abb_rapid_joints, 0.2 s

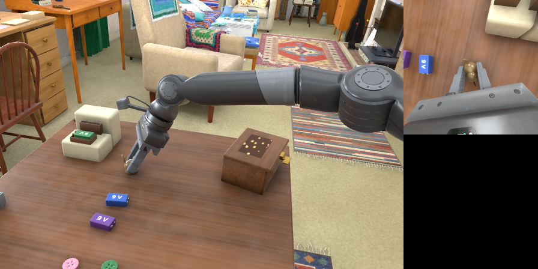R joints -93 -84 -116 41 -48 54 -39, 430 -777 25, 47 -16 -87, -32 -95 0, 29. Camera 677 -123 511, -50 -71 -50, -84 55 5
MoveAbsJ [-92.9,-83.6,-116.0,41.2,-47.8,54.1,-38.5], vmax, fine, tool0;
g_MoveTo 28.7;

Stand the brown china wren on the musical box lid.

MoveAbsJ [-92.3,-82.6,-116.4,42.9,-48.0,53.3,-36.6], vmax, fine, tool0;
g_MoveTo 23.9;
